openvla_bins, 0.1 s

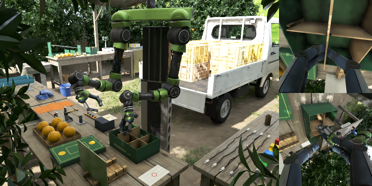R -267 90 1359, 78 60 17, 43 -72 55, 30, tips 0 -24 146, 12 23 147, -12 23 147. L -98 260 1374, -24 95 22, 63 32 -71, 0, tips 0 9 145, 12 -5 146, -12 -5 146. Base. Camera 1590, -1 -95 -30

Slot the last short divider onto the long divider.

128 128 128 128 128 128 61 128 128 128 128 128 128 128 128 128 128 132 129 128 128 128 1 128 128 128 128 128 128 128 128 128 128 128 128
